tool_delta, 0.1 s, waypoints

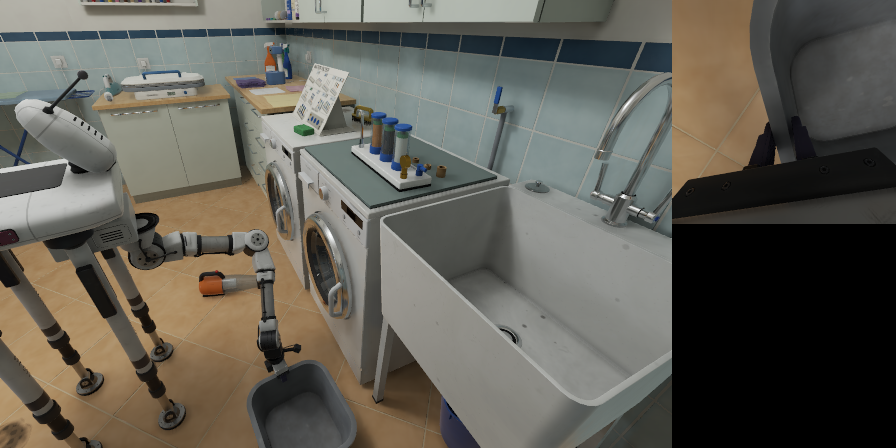R -220 1173 749, 10 99 3, 49 -2 -87, 22. Base. Camera 1307, 0 53 85, 100 1 0

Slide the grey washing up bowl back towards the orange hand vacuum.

R511413498504499500478 B500500500
